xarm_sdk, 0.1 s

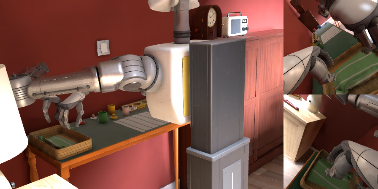R 459 274 120, 0 6 -100, 1 100 6, 31, tips 15 27 134, 25 74 135, 6 76 135, -12 73 132. L 610 285 120, 0 4 -100, 1 100 4, 30, tips 15 -28 134, 25 -74 135, 7 -75 135, -12 -74 131. Base. Camera -801 976 596, 73 -64 -24, -67 -74 -4
right.set_servo_cartesian([458.5, 273.8, 120.4, 176.5, 0.1, 179.6])
right.set_gripper_position(258)
right.move_thumb(14.8, 27.3, 133.6)
right.move_index(24.6, 74.0, 135.1)
right.move_middle(6.3, 75.9, 135.0)
right.move_ring(-11.6, 73.0, 131.6)
left.set_servo_cartesian([610.2, 285.3, 119.7, 177.9, -0.1, 179.6])
left.set_gripper_position(250)
left.move_thumb(14.9, -28.0, 133.6)
left.move_index(25.0, -74.4, 135.2)
left.move_middle(6.6, -74.9, 135.0)
left.move_ring(-11.7, -74.0, 131.5)
base.move(0.0, 0.0, 0.0)

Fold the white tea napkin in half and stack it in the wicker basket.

right.set_servo_cartesian([464.8, 281.0, 103.6, 170.0, 0.1, 179.6])
right.set_gripper_position(205)
right.move_thumb(15.7, 31.2, 133.7)
right.move_index(24.7, 69.4, 135.3)
right.move_middle(6.3, 70.0, 135.2)
right.move_ring(-11.6, 70.1, 131.6)
left.set_servo_cartesian([605.9, 289.5, 103.2, 174.0, 0.0, 180.1])
left.set_gripper_position(209)
left.move_thumb(15.3, -31.5, 133.7)
left.move_index(25.0, -71.1, 135.2)
left.move_middle(6.6, -69.6, 135.1)
left.move_ring(-11.7, -70.4, 131.5)
